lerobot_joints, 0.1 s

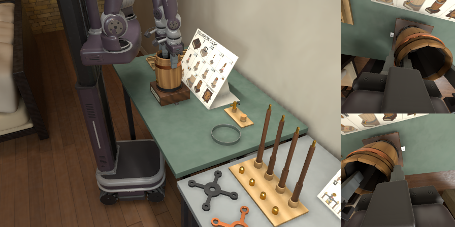R joints -12 13 36 121 16 11 -24, 311 -123 1001, -2 5 -100, 35 -93 -5, 0. L joints -42 16 33 120 0 12 63, 263 4 1001, 0 0 -100, 35 -94 0, 24. Torso joints 828. Base. Camera 264 -1421 1684, 1 80 -60, 100 -4 -4
{"right_j1.pos": -12.2, "right_j2.pos": 12.9, "right_j3.pos": 35.9, "right_j4.pos": 121.0, "right_j5.pos": 16.1, "right_j6.pos": 10.9, "right_j7.pos": -24.3, "right_grip.pos": 0, "left_j1.pos": -42.4, "left_j2.pos": 15.7, "left_j3.pos": 33.0, "left_j4.pos": 119.6, "left_j5.pos": 0.1, "left_j6.pos": 11.8, "left_j7.pos": 63.0, "left_grip.pos": 25, "t1.pos": 828.0, "forward.pos": 0.0, "left.pos": 0.0, "turn_left.pos": 0.0}

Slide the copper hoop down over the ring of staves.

{"right_j1.pos": -12.4, "right_j2.pos": 12.9, "right_j3.pos": 37.5, "right_j4.pos": 119.9, "right_j5.pos": 18.8, "right_j6.pos": 10.7, "right_j7.pos": -26.8, "right_grip.pos": 0, "left_j1.pos": -42.5, "left_j2.pos": 16.3, "left_j3.pos": 33.4, "left_j4.pos": 119.1, "left_j5.pos": 0.9, "left_j6.pos": 10.5, "left_j7.pos": 62.3, "left_grip.pos": 24, "t1.pos": 828.1, "forward.pos": 0.1, "left.pos": 0.1, "turn_left.pos": 0.0}
